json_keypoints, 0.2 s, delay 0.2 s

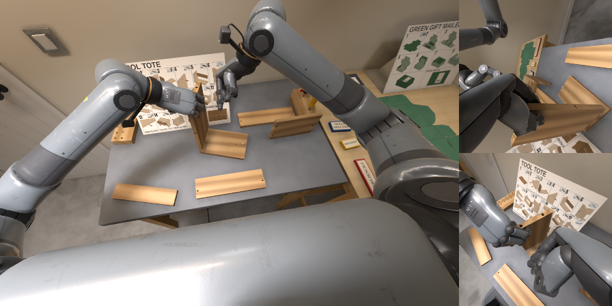R 468 -47 312, -57 27 -77, 81 33 -48, 0, tips 23 43 81, 23 47 124, 6 44 75, -13 40 67. L 503 48 267, 49 -19 -85, 35 94 -1, 9, tips 16 -32 123, 24 -57 125, 6 -58 125, -14 -58 120. Base. Head -9 62. Camera 114 -10 698, 46 -7 -89, -16 -99 0
{"right": {"points": [536.9, -79.6, 405.2, 460.2, -49.9, 317.2, 476.5, -43.4, 307.6], "thumb": [23.3, 43.4, 80.7], "index": [23.5, 47.0, 123.7], "middle": [5.6, 43.7, 74.7], "ring": [-13.1, 40.2, 66.6]}, "left": {"points": [444.5, 71.4, 368.7, 508.6, 62.2, 266.6, 498.3, 34.6, 266.9], "thumb": [16.3, -31.7, 122.7], "index": [24.4, -57.5, 124.6], "middle": [5.6, -57.8, 125.1], "ring": [-13.6, -57.9, 120.4]}, "base": [0.0, 0.0, 0.000], "head": [-0.159, 1.089]}

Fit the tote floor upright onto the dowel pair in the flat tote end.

{"right": {"points": [535.9, -79.4, 405.7, 459.3, -49.7, 317.6, 475.6, -43.2, 308.0], "thumb": [24.3, 43.6, 80.0], "index": [23.5, 47.9, 123.7], "middle": [5.6, 43.7, 74.6], "ring": [-12.9, 40.2, 66.5]}, "left": {"points": [444.6, 73.1, 359.2, 507.8, 58.9, 257.7, 500.7, 40.2, 257.9], "thumb": [21.3, -71.7, 102.7], "index": [22.4, -33.6, 113.0], "middle": [5.6, -44.3, 118.4], "ring": [-13.5, -52.7, 118.3]}, "base": [0.2, 0.0, 0.000]}
